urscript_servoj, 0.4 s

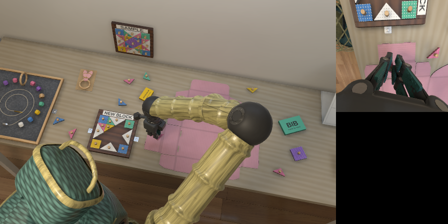R joints 130 13 44 124 -68 -44 -6, 547 22 894, 1 -1 -100, 100 2 1, 10. Torso joints 606. Base. Camera 22 -312 2251, 42 22 -88, 51 -86 3
servoj([2.2618, 0.2328, 0.7752, 2.1645, -1.1929, -0.7747, -0.0972])
rq_move(232)
set_torso([0.606])
set_base([0.000, 0.000, 0.0000])

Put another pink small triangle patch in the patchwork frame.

servoj([2.2192, 0.0564, 0.9336, 2.1374, -1.1874, -0.7969, -0.1663])
rq_move(240)
set_base([0.000, 0.000, 0.0003])
